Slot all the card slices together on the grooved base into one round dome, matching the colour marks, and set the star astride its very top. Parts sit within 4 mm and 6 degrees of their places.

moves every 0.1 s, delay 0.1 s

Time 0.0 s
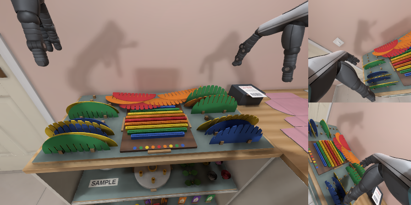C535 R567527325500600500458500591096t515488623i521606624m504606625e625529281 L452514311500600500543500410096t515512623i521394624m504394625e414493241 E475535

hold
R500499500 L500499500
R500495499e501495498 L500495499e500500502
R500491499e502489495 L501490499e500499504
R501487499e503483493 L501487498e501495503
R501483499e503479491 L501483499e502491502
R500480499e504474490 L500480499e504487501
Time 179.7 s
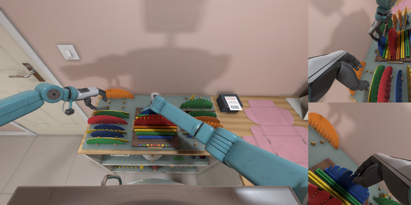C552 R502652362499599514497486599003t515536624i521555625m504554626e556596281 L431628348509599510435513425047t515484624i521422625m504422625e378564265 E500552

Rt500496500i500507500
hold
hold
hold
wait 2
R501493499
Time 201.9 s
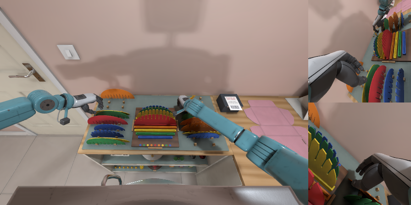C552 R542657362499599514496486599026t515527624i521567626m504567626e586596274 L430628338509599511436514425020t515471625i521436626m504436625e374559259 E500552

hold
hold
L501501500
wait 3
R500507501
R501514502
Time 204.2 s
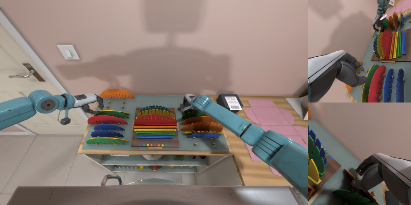C552 R553658365499600508498492600026t515527624i521567626m504567626e591592276 L431628338509599511436514425020t515471625i521436626m504436625e374560259 E500552

R517489504499501500500
R518489505500501500500
R519490505501501499500
R519491504502501499500
R519492503502501500500
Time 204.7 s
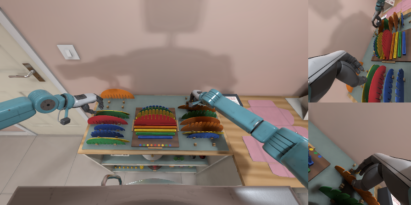C552 R562652367500600508500492600026t515527624i521567626m504567626e597588277 L431628338509599511436514425020t515471625i521436626m504436625e374560259 E500552

R519493502503501500500
R517495501504501500500
R510497501
hold
hold
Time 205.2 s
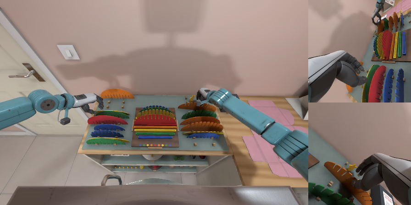C552 R571649368500599513501487599026t515527624i521567626m504567626e601586274 L431628338509599511436514425020t515471625i521436626m504436625e374560259 E500552

hold
Rt500505501i500494500m500495500
hold
Rt500505500i500494500m500494500
R500500500t500506500i500493500m500494500
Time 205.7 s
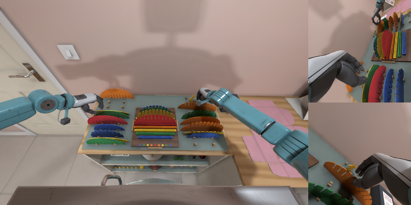C552 R571649368500599513501487599018t515530625i521563626m504563626e602586274 L431628338509599511436514425020t515471625i521436626m504436625e374560259 E500552

Rt500506500i500494500m500494500
Rt500505500i500493500m500494500
Rt500506499i500493499m500494499
Rt500506499i500494499m500494499
Rt500506500m500495500
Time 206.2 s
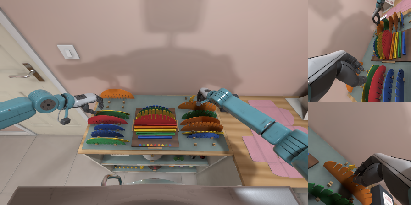C552 R571649368500599513501487599001t515538625i521554626m504555625e602586274 L431628338509599511436514425020t515471625i521436626m504436625e374560259 E500552

Rt500502499m500501500
Rt501505498i499495498m500500499
Rt501509496i499493497m500499498
Rt501510496i499493497
R500500500502502500500i499493497m500497499
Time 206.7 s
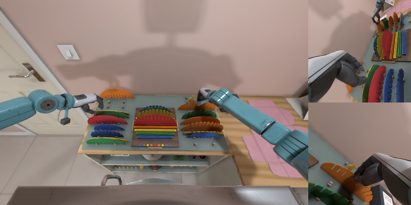C552 R571649368500599513501487599000t515539624i521552625m504553625e602586274 L431628338509599511436514425020t515471625i521436626m504436625e374560259 E500552

R501500499504505499500
R501499499505507499500
R501494499505507499500
R500487499503505500500
R500478499499503500500
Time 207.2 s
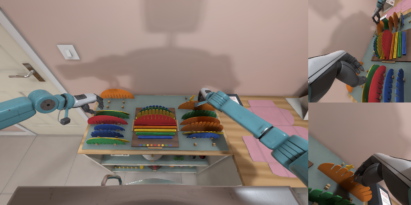C552 R572647368502598519511480597000t515539624i521552625m504553625e601589271 L431628338509599511436514425020t515471625i521436626m504436625e374560259 E500552

R501473498496501500500
R500472498495500501500e511485507
R500474498495500501500
R499476498495500500500
R499483499496500500500
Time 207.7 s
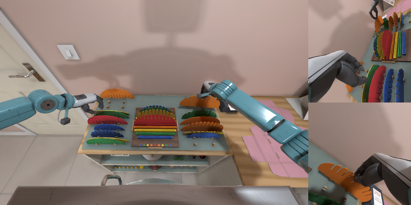C552 R572634367502599513513487598000t515539624i521552625m504553625e605584273 L431628338509599511436514425020t515471625i521436626m504436625e374560259 E500552

R500492500
R500498500
hold
hold
hold
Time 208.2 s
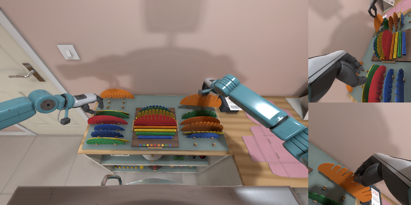C552 R571630367502599510513490599000t515539624i521552625m504553625e606582275 L431628338509599511436514425020t515471625i521436626m504436625e374560259 E500552

R498486498
R494472496
R483464493
R471464490500499500500
R461467489500498499500
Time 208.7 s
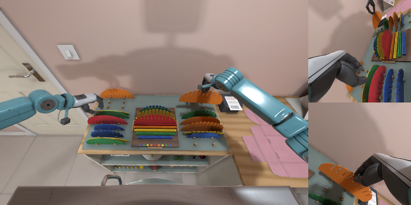C552 R566619364502599511512489599000t515539624i521552625m504553625e607580276 L431628338509599511436514425020t515471625i521436626m504436625e374560259 E500552

R457472488499498499500e483497518
R454476488e478498520
R452480487499499499500e474500520
R450486487499498499500e469502519
R449493487499498499500e466504516
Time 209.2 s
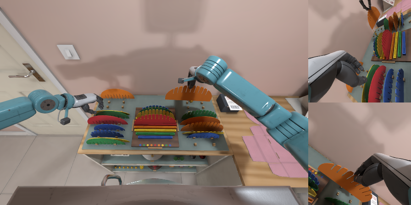C552 R543606358503599510509490599000t515539624i521552625m504553625e597579284 L431628338508599511436514425020t515471625i521436626m504436625e374560259 E500552

R449502486499498499500e464506513
R450510486e464508509
R452517487500499499500e464509505
R454522488500498499500e465510502
R460527489e470511498
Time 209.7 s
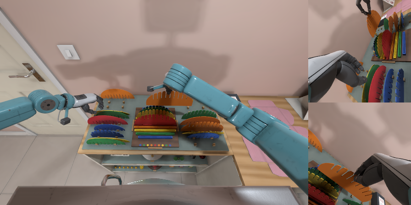C552 R516610351505599509506491599000t515539624i521552625m504553625e578583290 L431628338508599511436514425020t515471625i521436626m504436625e374560259 E500552

R467531491499499500500
R475534493
R482536495500499500500i500494498m500496498
R489536496
R494534498
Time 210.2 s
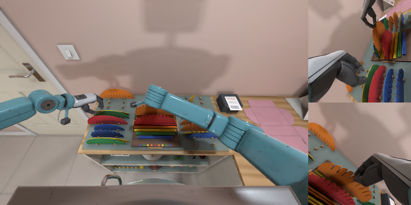C552 R502627347505600508505492600000t515539624i521552625m504553625e565589288 L431628338508599511436514425020t515471625i521436626m504436625e374560259 E500552

R497531499
R499526500e499505496
R500515500
hold
R501500500
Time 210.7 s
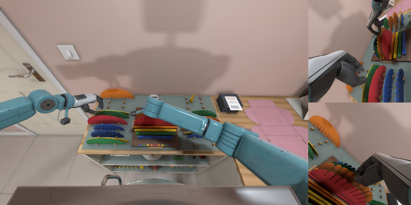C552 R501640346505600508504491600000t515539624i521552625m504553625e563592285 L431628338509599511436514425020t515471625i521436626m504436625e374560259 E500552

hold
hold
hold
R500499500500498501500
R500499500500497501500
hold
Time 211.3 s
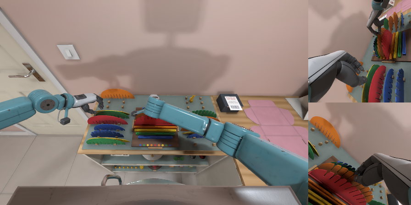C552 R501639346504600508503491600000t515539624i521552625m504553625e564592284 L431628338509599511436514425020t515471625i521436626m504436625e374560259 E500552

hold
hold
R500502499501500501500
R500504499
R500505500
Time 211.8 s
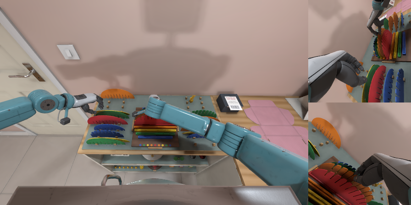C552 R501640346503600509502491600000t515539624i521552625m504553625e565593284 L431628338509599511436514425020t515471625i521436626m504436625e374560259 E500552

R499505500
R498504500500500499500
R497503500
R497501500
R498501500
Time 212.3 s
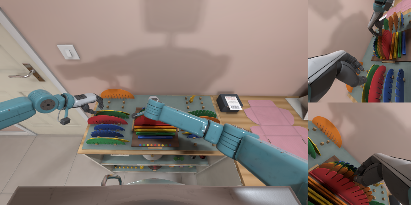C552 R500642346504599509502491600000t515539624i521552625m504553625e564593284 L431628338509599511436514425020t515471625i521436626m504436625e374560259 E500552

R501502500500500502500
R503504500500500503500
R504504500500500503500
hold
R501501500
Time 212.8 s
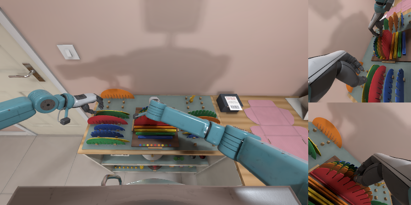C552 R501644346501600509502491600000t515539624i521552625m504553625e565594283 L431628338509599511436514425020t515471625i521436626m504436625e374560259 E500552

hold
hold
hold
Rt500504499i500497499m500498499 L501505496499495500500t500497499i500502499
Rt499500500i500499500m500499500 L502511492498490500500t501493499i500504499m500501500
Rt500499500i500501500m500501500 L503515489497486501500t500498500i500501500m500499500
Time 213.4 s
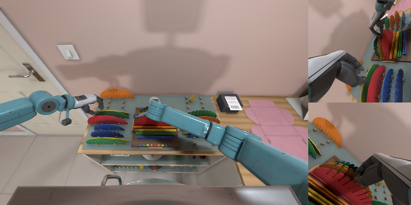C552 R501644346500600509502491600000t515539624i521552625m504553625e565594283 L431629337508599510439513422019t515470624i521437625m504436625e374560258 E500552

R501498500t500499500i500502500m500502500 L504517487497484501500t500496499i500502500m500501500
R502487499t500498500i500503500m500503500 L504518487496482501500t500494498i500504499m500503499e503513495
R506475497500498500500t500497500i500503500m500503500 L503518487496481502500t500502500i501500500m500502500e504513496
R520472495500495500500t500492500i500510500m500509500 L504517487497481502500i500499500e506517495
R534475494501491501500m500509500 L504518487497482501500
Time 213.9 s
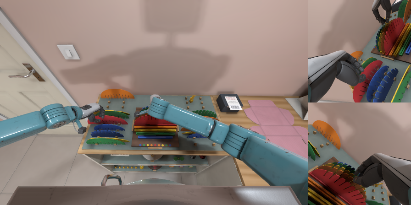C552 R503637345500600509500491600005t514536624i521555625m504556625e568593283 L433639330503600505466506406011t515465623i521440625m504438625e375566256 E500552

R544482494501488501500 L504518487497482501500
R549489494500487500500t501498500e558485489 L504517488497482502500
R550492494500486500500e558480486 L503514490497485501500
R550492495501486500500e555477482 L502510492498489501500
R550493495501487500500e552475479 L500506496499494501500
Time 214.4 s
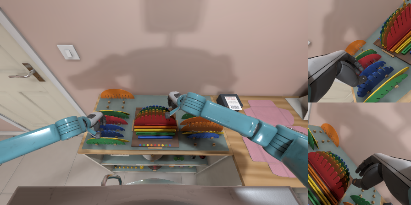C552 R527629342497599511478489597019t515530624i521564626m504564625e596587279 L434647324501600500496500400016t515468624i521438625m504437625e379576253 E500552

R550493494500487500500
R550492494500486501500
R550492495501486501500 L500500500
R550493494501486500500
R550494494500487500500
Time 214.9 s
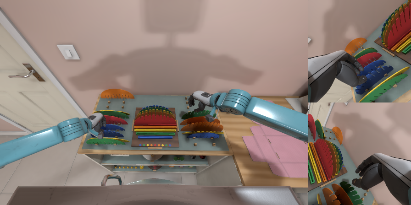C552 R553625339494599512454487588019t515530624i521564626m504564625e620571266 L434648323500600500499500400016t515468624i521438625m504437625e380577253 E500552

R549494495500487500500
R546498495500488500500
R532508497500492501500
R516516499500495501500
R505513499500498500500 L500500500
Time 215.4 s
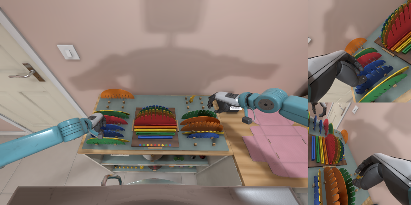C552 R575626337491599511438486577019t515530624i521564626m504564625e630557256 L434648323500600500499500400016t515468624i521438625m504437625e380577253 E500552

R501506499
hold
hold
L500508500t500498500i500501500m500502500
L500517500t500496500i500503500m500504500
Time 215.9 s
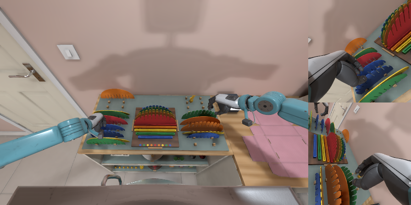C552 R576628337491599511437486577019t515530624i521564626m504564625e630558256 L434648323500600500499500400016t515468624i521438625m504437625e380577253 E500552

L500520500m500505500
L500517500t500497500i500504500m500505500
L500511499t500497500i500504500m500505500
Lt500497500m500505500
Lt500497500i500504500m500505500
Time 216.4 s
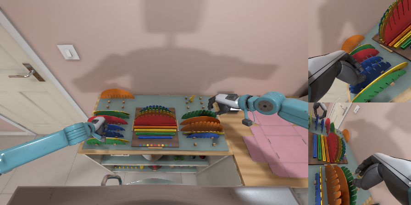C552 R576628336491599511437486577019t515530624i521564626m504564625e630558256 L434656323500600500499500400005t515464624i521443625m504444625e383581253 E500552

Lt500497500i500504500m500505500
Lt500497500i500504500
Lt500501500i500503500m500501499
Lt500496499m500502499
Lt501492497i500503498m500503498
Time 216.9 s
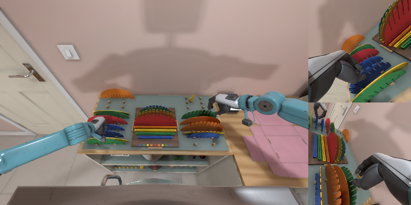C552 R576628337491599511437486577019t515530624i521564626m504564625e630558256 L434656323500600500499500400000t515463625i521447625m504448626e383581253 E500552

Lt501489496i500504497
Lm501504498
L500495501i499505498m501505498
L500485501
L500478501
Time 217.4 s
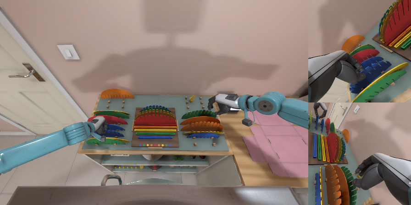C552 R576628336491599511437486577019t515530624i521564626m504564625e630558256 L434655323500600500499500400000t516460624i521448624m504448626e382581253 E500552

L500477500500500499500
L500483500
L500492500
hold
hold
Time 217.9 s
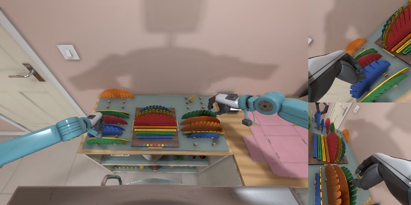C552 R576628337491599511437486577019t515530624i521564626m504564625e630558256 L434647323501600500499500400000t516460624i520447625m504449625e380577253 E500552

hold
L513499499500501501500
L527498499501501501500
L539497499502502501500e519518513
L546496498502502501500e524521516
L550496497501502501500
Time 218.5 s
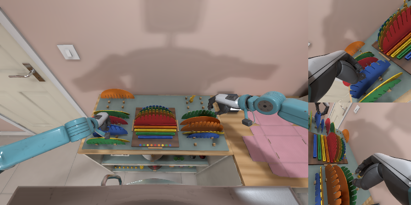C552 R576628337491599511437486577019t515530624i521564626m504564625e630558256 L444646323499600501497501400000t516460624i520447625m504449625e384582256 E500552

L550496497501502502500
L549496498502503502500
L549496498502503501500
L549496498502502501500e539516517
L550496497501502501500
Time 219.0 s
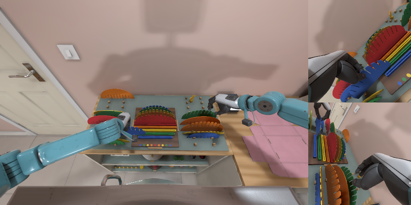C552 R576628337491599511437486577019t515530624i521564626m504564625e630558256 L470644322497600504493504400000t516460624i520447625m504449625e402594264 E500552

L550496498501503501500
L549496498502503501500
L547499497502502502500
L543503497502502501500e540505509
L529511498
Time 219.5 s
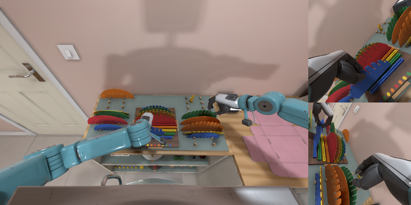C552 R576628337491599511437486577019t515530624i521564626m504564625e630558256 L496642320494600507488507401000t516460624i520447625m504449625e425601271 E500552

L514516500
L504513500500500500500
hold
hold
L500500500t499491497i500505498
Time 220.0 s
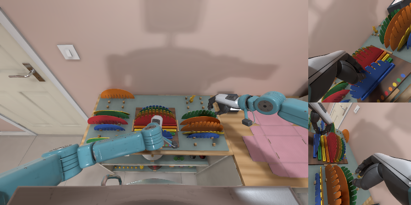C552 R576628337491599511437486577019t515530624i521564626m504564625e630558256 L504647320494599508487508401000t516460624i520447625m504449625e433602271 E500552

hold
L500502500
L500504500
L501505500500501501500
L501505500
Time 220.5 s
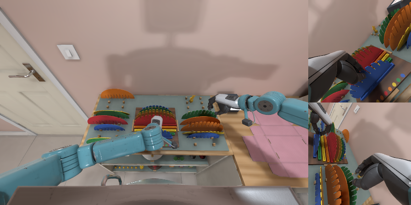C552 R576628337491599511437486577019t515530624i521564626m504564625e630558256 L504648320494599508487508401000t515461624i521447625m504449625e433602271 E500552

L502504500
L503503500
L503502500
L502502500
L500503500500500498500
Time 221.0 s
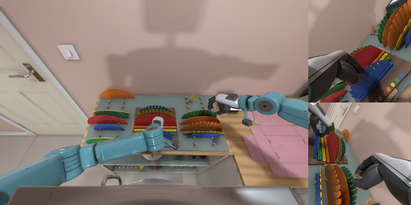C552 R576628336491599511437486577019t515530624i521564626m504564625e630558256 L505650320493599509486508401000t515460624i521447625m504449625e434602271 E500552

L497504500500500497500
L496505500500500497500
L497505500500500497500
L498505500
L499504500
